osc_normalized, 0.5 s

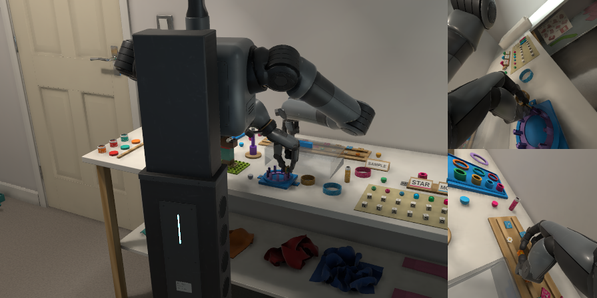R 586 -159 31, 0 1 -100, 92 39 1, 2, tips 17 32 107, 25 57 108, 6 44 73, -13 40 64. L 266 -213 59, 3 -9 -100, -1 100 -9, 0, tips 17 -34 124, 24 -54 125, 6 -45 64, -14 -43 56. Base. Camera -1179 -463 725, 88 29 -38, 30 -95 -3

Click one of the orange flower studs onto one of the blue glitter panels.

[0.176, 0.388, 0.113, 0.000, -0.005, 0.465, 1.00, 0.002, 0.015, 0.000, 0.000, -0.020, -0.009, 0.000, 0.001, -0.032, -0.001, 0.001, -0.029, 0.000, 0.000, 0.000, 0.000, 0.000, 0.000, 1.00, 0.000, 0.000, 0.000, 0.000, 0.000, 0.000, 0.000, 0.000, 0.000, 0.000, 0.000, 0.000, 0.000, 0.000, 0.000]
